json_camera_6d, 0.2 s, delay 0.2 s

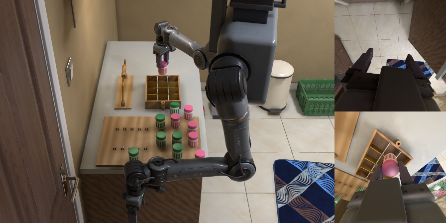R -25 -257 2346, 0 79 61, 67 -45 59, 45. L -111 371 1600, -1 79 62, 21 -60 77, 94. Base. Camera 2253, 1 -79 -62
{"right": {"position": [-0.025, -0.257, 2.346], "rotation": [-0.739, -0.415, 0.530, 0.673, -0.450, 0.587], "gripper": 0.045}, "left": {"position": [-0.111, 0.371, 1.600], "rotation": [-0.978, -0.135, 0.161, 0.210, -0.604, 0.769], "gripper": 0.094}, "base": [0.000, 0.000, 0.000]}

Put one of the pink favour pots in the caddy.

{"right": {"position": [-0.025, -0.254, 2.359], "rotation": [-0.722, -0.431, 0.541, 0.692, -0.445, 0.568], "gripper": 0.041}, "left": {"position": [-0.110, 0.371, 1.600], "rotation": [-0.978, -0.134, 0.161, 0.210, -0.604, 0.769], "gripper": 0.094}, "base": [0.000, 0.000, 0.000]}
